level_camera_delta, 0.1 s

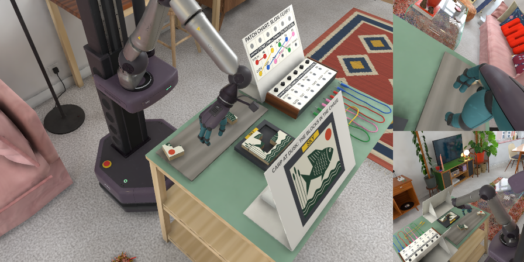R 65 909 744, 0 100 -1, -79 0 -62, 46, tips 15 14 125, 24 76 125, 7 76 125, -10 40 66, -22 39 60. Base. Camera 1725, 0 76 65, 100 -1 0

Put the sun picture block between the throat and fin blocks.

R422502489500509500497t500503500i500498499m500498500r500501500l500500499 B500500500
